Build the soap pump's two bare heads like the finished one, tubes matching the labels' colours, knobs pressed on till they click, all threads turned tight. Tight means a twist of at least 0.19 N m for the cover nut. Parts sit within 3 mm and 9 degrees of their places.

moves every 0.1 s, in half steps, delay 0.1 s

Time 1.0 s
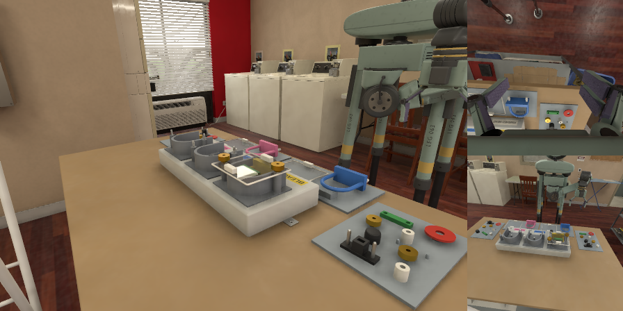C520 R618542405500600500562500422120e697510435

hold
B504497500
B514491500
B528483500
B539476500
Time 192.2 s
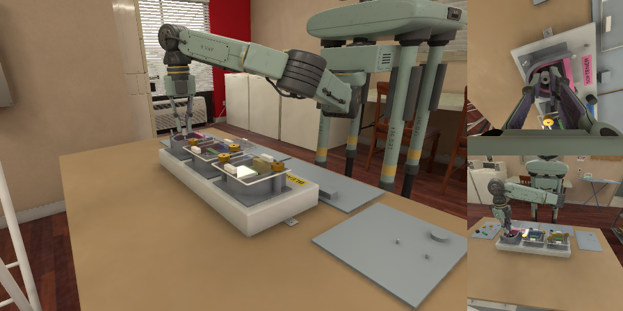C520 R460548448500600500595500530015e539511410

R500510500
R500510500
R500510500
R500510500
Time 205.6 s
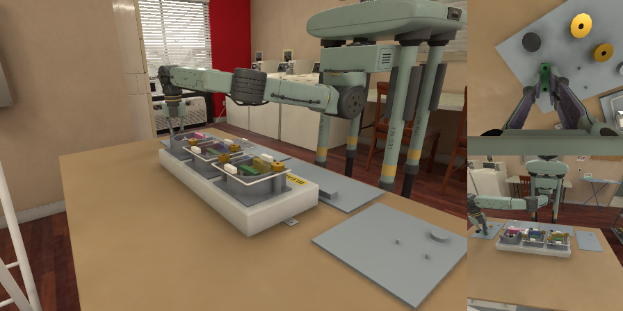C520 R441573503500600501599500513013e510519444

hold
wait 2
R500478498500498500500
R501454494498496500500
R511438474498490500500
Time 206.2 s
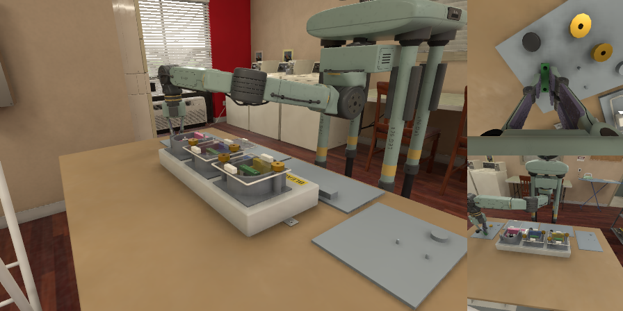C520 R441569502500600500599500514013e510517444

R519436449500486500500
R526440430500484500500
R529442423500482500500
R531444423500482498500
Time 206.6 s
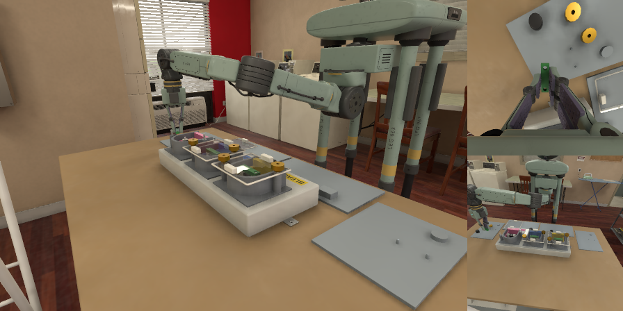C520 R446555489499600500597501526013e517509434

R530446421499482498500
R530452419499482498500
R533458417500482500500
R534466412500482500500
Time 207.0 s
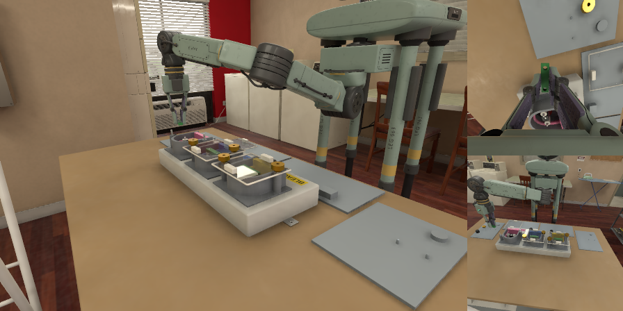C520 R452546473500600500593500537013e528504424

R535478408500482498500
R535490408500482498500
R535500410498484500500
R528514427498484500500
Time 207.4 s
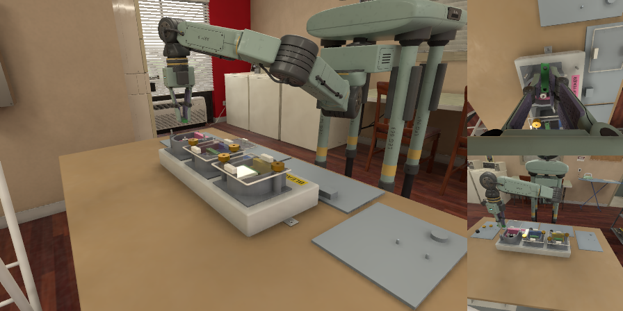C520 R460541451499600500586501551013e540503413

R520526445500486498500
R509530471500492498500
R502526490498496500500
R500522500
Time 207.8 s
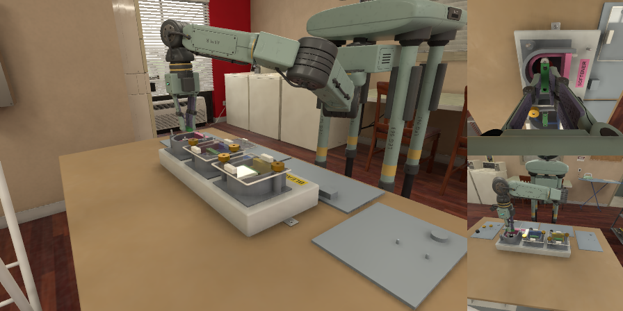C520 R463547443500600500582500557013e544505409

R500518500
R500510500
hold
hold
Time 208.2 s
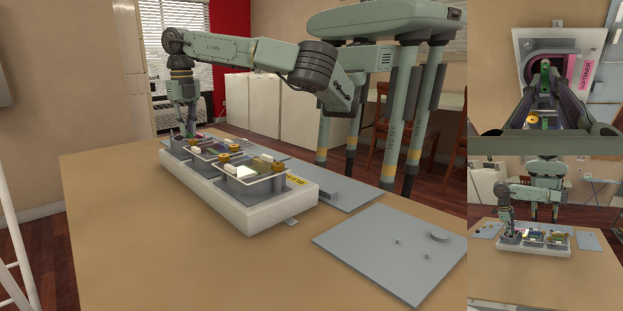C520 R463549443500600499582500557013e544506409

R500500500
R500504500502500500500
R500508500
R500510500
R500510500
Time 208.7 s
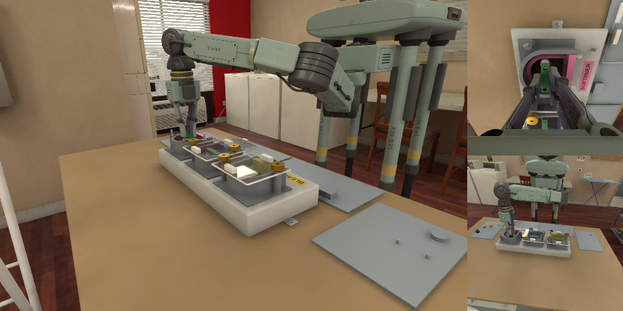C520 R463551443500600500582500557013e545507408

R500508500
R500508500
R500508500
R500508500
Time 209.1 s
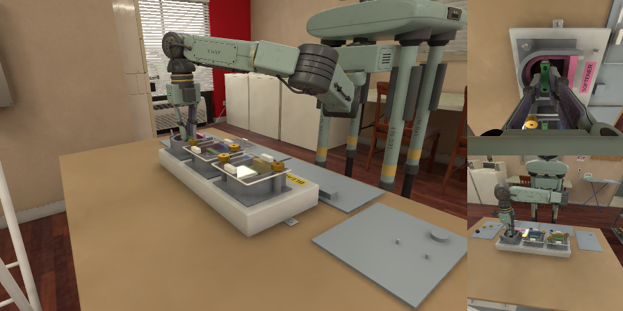C520 R463553443500600500582500557013e545508408

hold
hold
hold
R500500500500500500510
